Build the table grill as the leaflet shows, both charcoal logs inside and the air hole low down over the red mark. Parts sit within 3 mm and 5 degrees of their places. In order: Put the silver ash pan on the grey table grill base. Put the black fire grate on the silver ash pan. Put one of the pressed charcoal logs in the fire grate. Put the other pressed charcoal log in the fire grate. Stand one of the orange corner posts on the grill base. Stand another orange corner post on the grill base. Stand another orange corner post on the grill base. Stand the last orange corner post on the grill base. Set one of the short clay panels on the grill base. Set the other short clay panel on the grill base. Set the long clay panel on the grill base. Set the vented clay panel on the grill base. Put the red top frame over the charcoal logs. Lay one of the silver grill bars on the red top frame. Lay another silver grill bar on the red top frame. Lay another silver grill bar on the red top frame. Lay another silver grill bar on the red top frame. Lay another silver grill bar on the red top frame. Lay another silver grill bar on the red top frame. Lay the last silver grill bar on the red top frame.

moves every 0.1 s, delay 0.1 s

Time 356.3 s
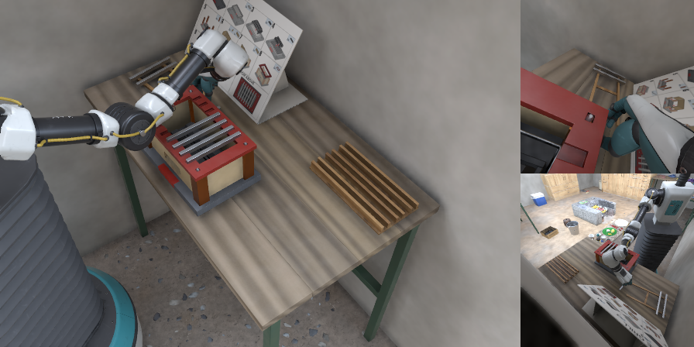C549 R458751538487599492446500584019t515530624i523563626m507564625r490540566l479539560e424708468

R498511499
R498506499499500500500
R499501499
hold
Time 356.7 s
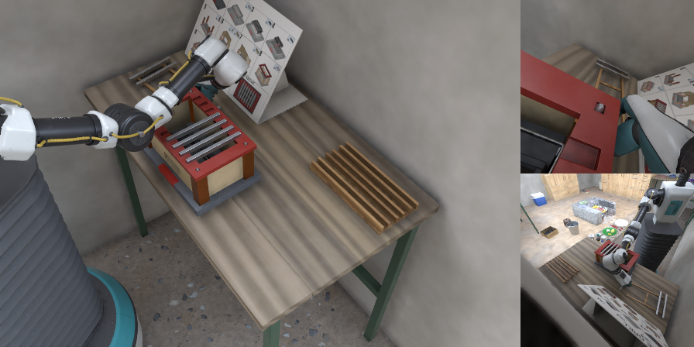C549 R458756538487599491446500584019t515530624i523563626m507564625r490540566l479539560e423709469

hold
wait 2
R498500499
R498503500
R498506500
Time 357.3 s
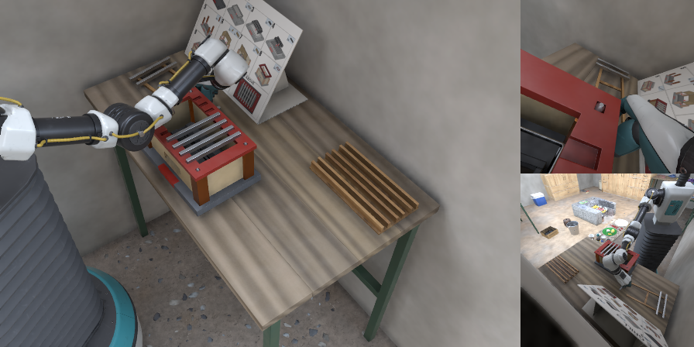C549 R458756538487599491446500584019t515530624i523563626m507564625r490540566l479539560e423709468

R498507499
R498507499
R498506499
R498505499
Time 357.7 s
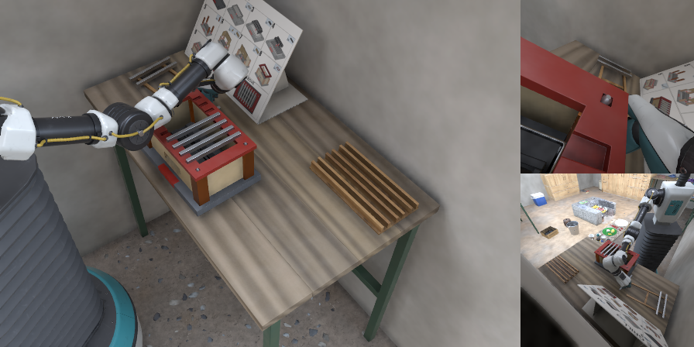C549 R458760538487599491446500584019t515530624i523563626m507564625r490540566l479539560e422709469

R498503499
hold
R499499499
hold
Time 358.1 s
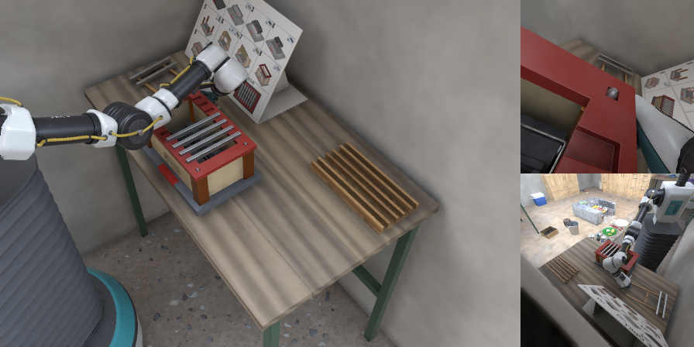C549 R458762538487599491446500584019t515530624i523563626m507564625r490540566l479539560e422709469

Rm499500501
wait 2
R499500499t500505500i500494500m500496500
R499501499m500495500
Rt500505500i500494500
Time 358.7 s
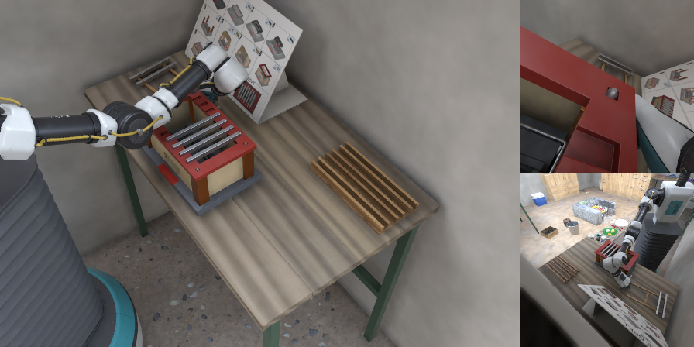C549 R458762538487599492446500584017t515530624i524562626m506563625r490540566l479539560e422709469

Rt500505500i500494500m500496501
Rt500505500i500494500m500496501
Rt500500499i500499499m500496500
Rt500499499m500495500
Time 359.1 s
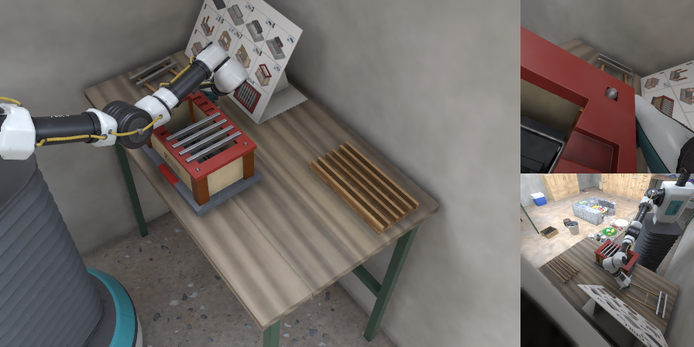C549 R458762538487599492446500584007t515535625i524557627m506558625r490540566l479539560e422708470

Rt501508498i499494498m500498499
Rt501516496i498490498m500496498r500500498l500500498
Rt502523492i498487496m499493496r500500497
Rt502523492i497486495m499491496l501500497
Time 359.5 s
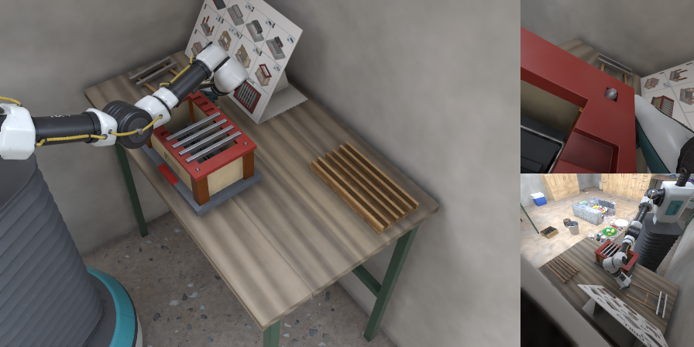C549 R458762538487599492446500584006t515535625i524556626m506556625r490540566l479539559e422708470

Rr500500497
Rt502521492r500500497l501501497
hold
Rr500500497l500500498
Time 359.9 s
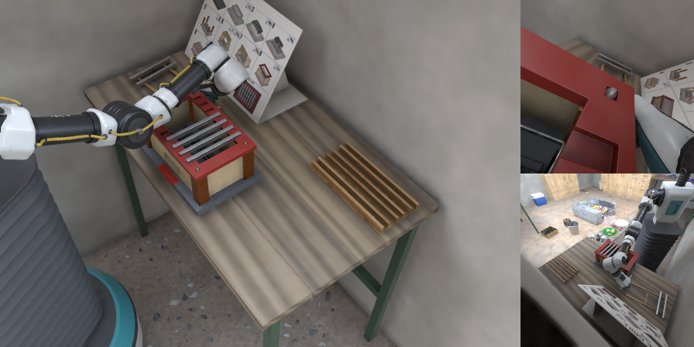C549 R458762538487599492446500584004t515536625i525556627m506556625r490540562l479539556e422708470

R498499498l500500498
R498497498r500501497l500500498
R497495499
R497492500l500501498
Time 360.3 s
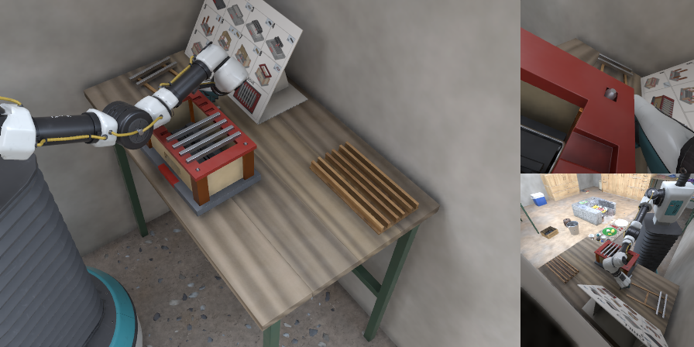C549 R458762538487599491446500584005t515536625i525556627m506556625r491541558l479540553e422709469

R496489503r499501498
R495487504
R494485505
R494484505r500502499l500501499
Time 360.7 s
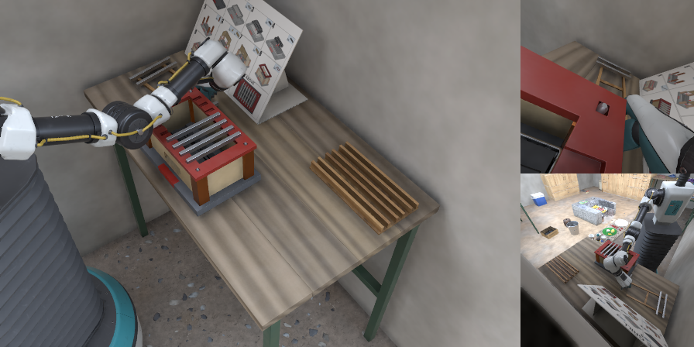C549 R457758540487599491446500584004t514536625i525555626m506556625r490542556l478541551e422709470

R495486504
R496489502
hold
hold
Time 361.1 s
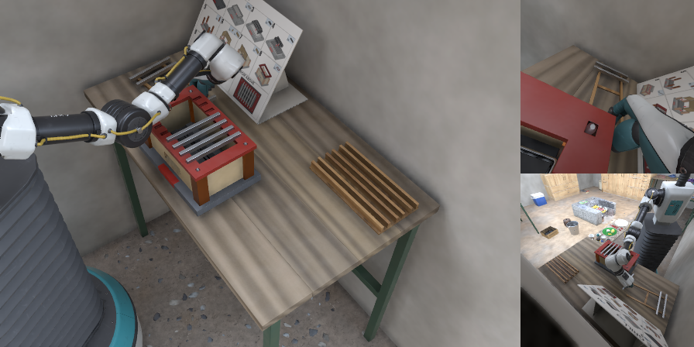C549 R455754541487599491446500584004t514536625i525555626m506556625r490543555l478542550e421708471

hold
R499497499
R499495499
R499486499
R498475499
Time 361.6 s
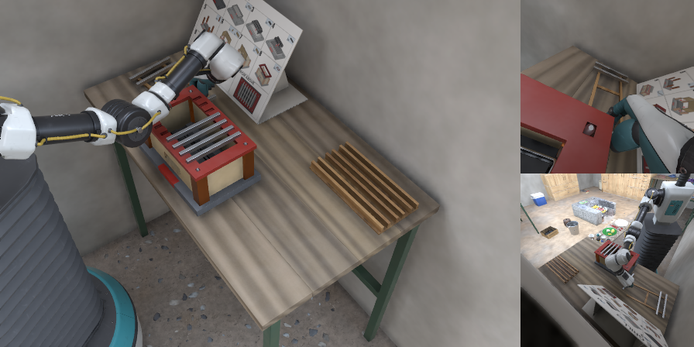C549 R456754541487599491446500584004t514536625i525555626m506556625r490543555l478542550e421708471

R498464499
R498458499
R498453499
R499453499501500500500
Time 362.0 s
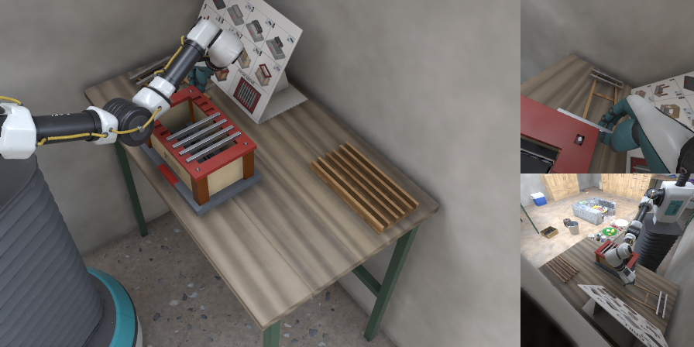C549 R456741541487599492446500584004t514536625i525555626m506556625r490543555l478542550e423707471

R501452499504500497500
R502454497507499495500t504521492i496486494m500490495
R502456491511498492500
R501458485513498491500
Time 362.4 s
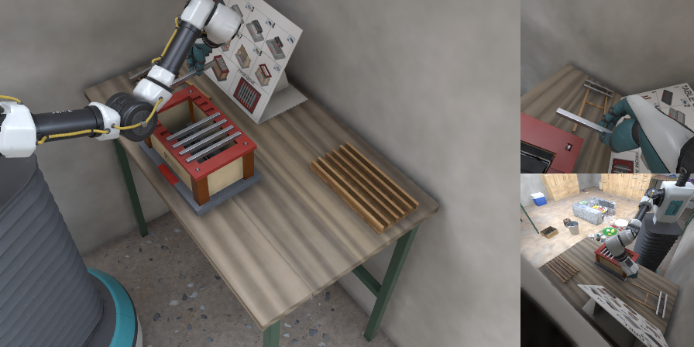C549 R457722541491600497446497584004t514536625i525555626m506556625r490543555l478542550e426703470

R497462475512496490500
R492468468510494491500
R488481463505494495500
R487494460500494498500
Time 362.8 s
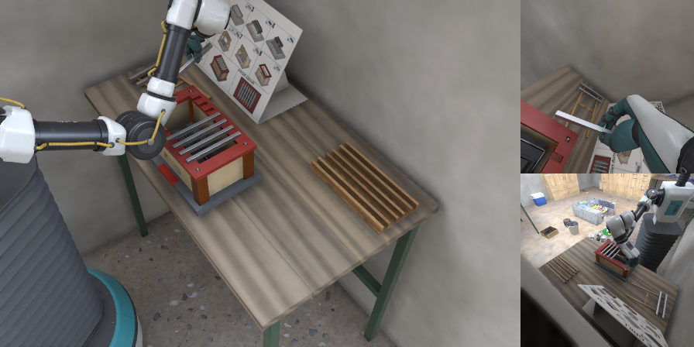C549 R457707532505599515440491580004t515536625i525554626m507556625r490543555l478542550e432707457

R489506459495495502500
R493514461492497506500
R499519463489500510500
R505521466488503512500
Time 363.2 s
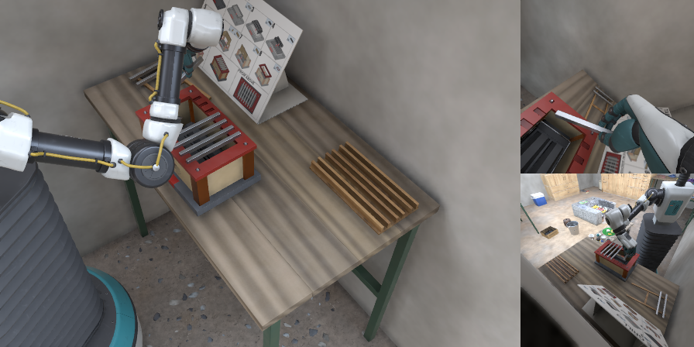C549 R453708515503599510435494576004t515536625i525554626m507556625r490543555l478542550e440708438

R510522469488506512500t505522492i496487495
R512520473490507511500
R510516482493505508500
R506513491496503505500
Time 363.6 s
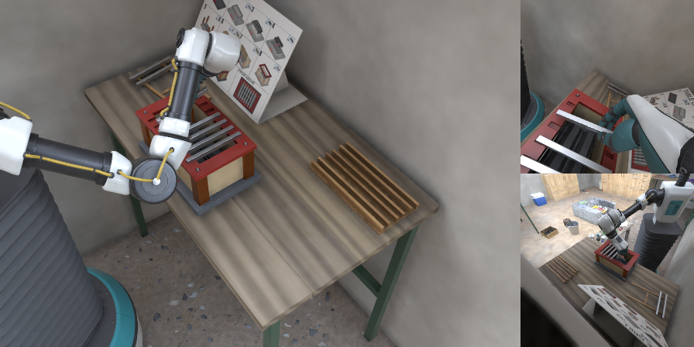C549 R456718502486599495441496581005t515536625i524555626m507556625r490543555l478542550e443705425

R502508496
R500503498499501501500
hold
R499499499
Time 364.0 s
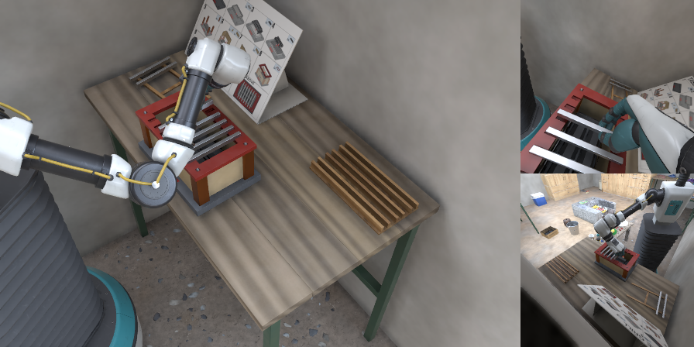C549 R458723499481598491444497583004t515536625i524555626m507556625r490543555l478542550e443705423

hold
hold
hold
R499499500499499501500
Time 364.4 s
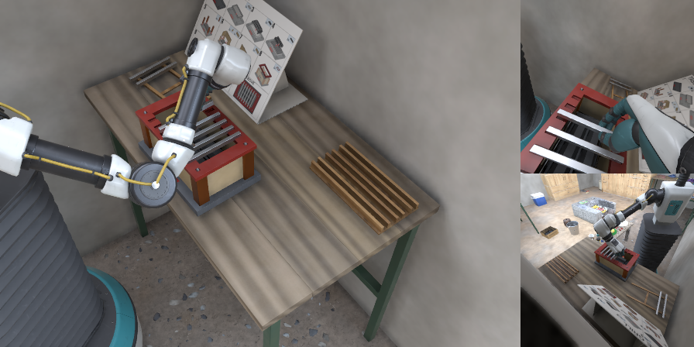C549 R458723499481598491444497583004t515536625i524555626m507556625r490543555l478542550e443705423

R499500501497499503500
R499501501497498503500
R499501501497498503500
R499501501497498503500
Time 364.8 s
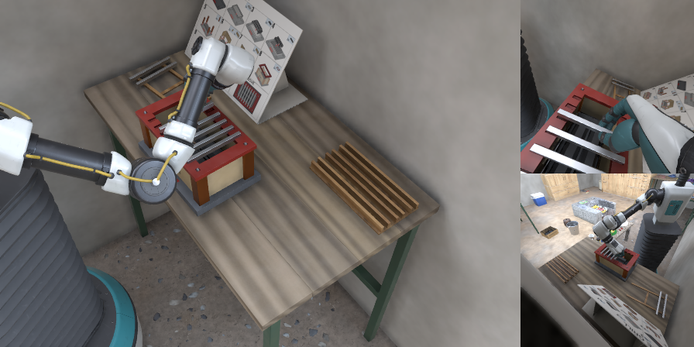C549 R458724499478597487442498582004t515536625i524555626m507556625r490543555l478542550e442707427

R499501501497498503500
R499500500
R499500500
R499501499
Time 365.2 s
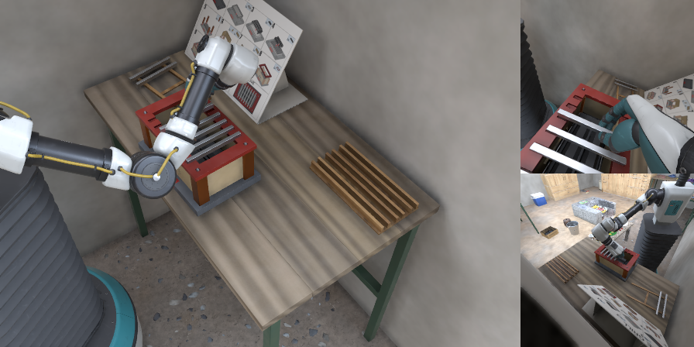C549 R458725500475595484441498581004t515536625i524555626m507556625r490543555l478542550e441708431

R498501499
R498501499
R498501500
R499502500
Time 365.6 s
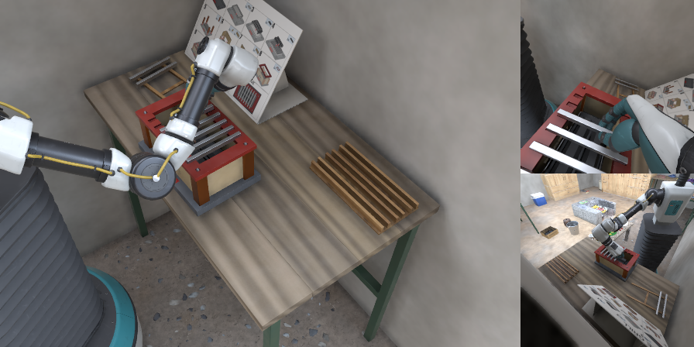C549 R458727500475596484441498581004t515536625i524555626m507556625r490543555l478542550e441708431

R499502499
R498501499
hold
hold
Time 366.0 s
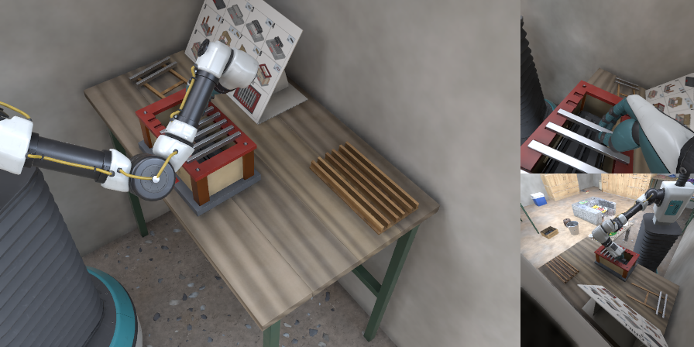C549 R458728500475596484441498581004t515536625i524555626m507555625r490543555l478542550e440709431

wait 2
R499498500t502511497i499493498m499496498
Rt501500500i500499500m500499500
Rt500498500i500502500m500502500
Rt500496500i500507501m501504500
Rt500495499i500510500m500507500r500499502l500499501
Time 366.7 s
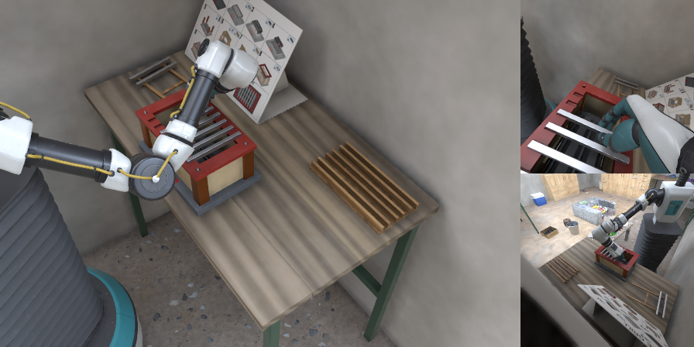C549 R458728500475596484441498581008t515533625i524556627m507556625r490543555l478542550e440709431

Rt500497499i499507499m500505500r500496504l501498505
Rt500500499i500502498m499502500r500499505l500499504
Ri500499499r500499503l501498504
Rr500500506l500499504
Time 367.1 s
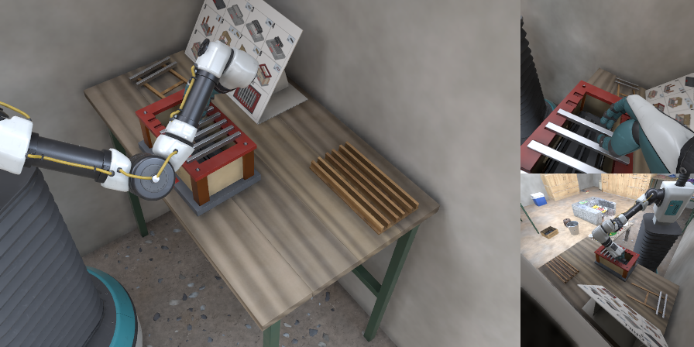C549 R458728500475595484441498581018t515530624i523564626m507562625r490541559l478540554e440709431

Ri500499500l501499504
Rt500501500r500499505l500500503
Rr500500502
Rl500500501
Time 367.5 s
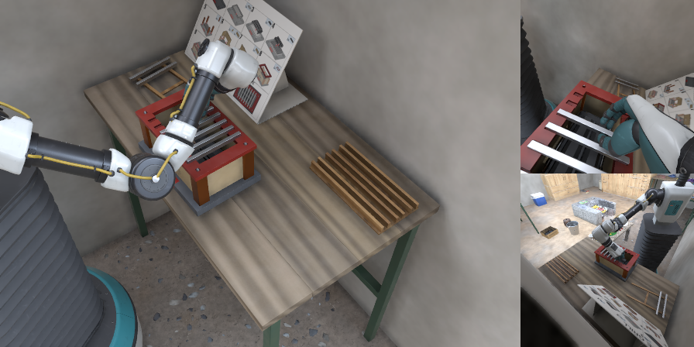C549 R458728500475595484441498581016t515531624i524562626m507562625r490540566l479539559e440709431

R498494501t500498501i500501500m500502501
R496485504502499499500
R493480515506498496500t500498500m500502500
R488482530511498492500i500501500
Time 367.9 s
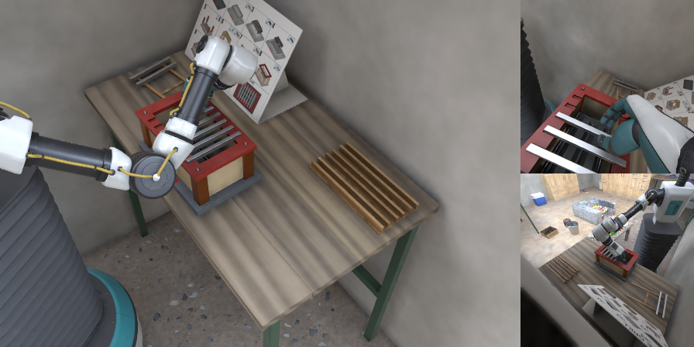C549 R458725501476596485440497580018t515530625i524563626m507563626r490540566l478539559e441708432

R485486543515498491500
R485488550517498491500
R487488552517500491500
R488488552516501492500
